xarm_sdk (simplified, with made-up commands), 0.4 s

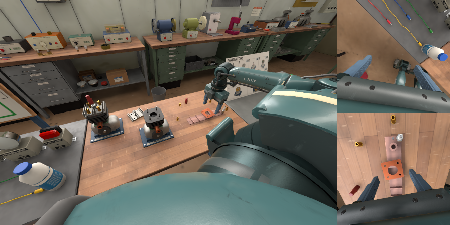R 303 -538 67, 1 -1 -100, -99 16 -1, 78. L 391 391 259, -1 0 -100, 21 -98 0, 110. Base. Head -40 45. Camera 91 -52 497, 54 -46 -71, -64 -77 0
right.set_servo_cartesian([303.5, -538.0, 67.1, -179.3, -0.2, -99.2])
right.set_gripper_position(602)
left.set_servo_cartesian([390.5, 391.0, 258.9, -180.0, 0.4, 12.0])
left.set_gripper_position(850)
base.move(0.0, 0.0, 0.0)
head.move(-40.1, 45.0)

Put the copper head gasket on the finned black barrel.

right.set_servo_cartesian([303.7, -537.5, 32.0, -179.0, 0.2, -99.2])
left.set_servo_cartesian([390.6, 390.9, 258.9, -180.0, 0.4, 12.0])
